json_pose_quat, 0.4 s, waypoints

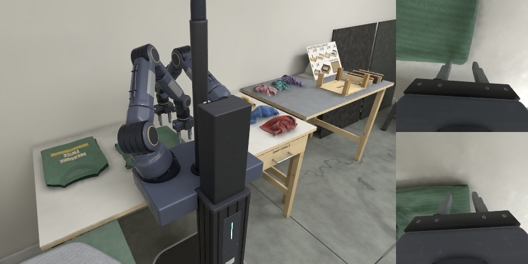R 581 -123 880, -1 0 -100, 1 -100 0, 49. L 344 -125 880, -1 0 -100, 1 -100 0, 51. Base. Camera -680 406 1589, 74 -45 -50, -53 -85 -3
{"right": {"position": [0.581, -0.123, 0.880], "rotation": [0.001, -1.000, -0.006, 0.003], "gripper": 0.049}, "left": {"position": [0.344, -0.125, 0.880], "rotation": [0.000, 1.000, 0.003, -0.003], "gripper": 0.051}, "base": [0.000, 0.000, 0.000]}

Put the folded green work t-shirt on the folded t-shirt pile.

{"right": {"position": [0.580, -0.120, 0.854], "rotation": [0.001, -1.000, -0.007, 0.003]}, "left": {"position": [0.346, -0.125, 0.854], "rotation": [0.001, 1.000, 0.005, -0.004]}}
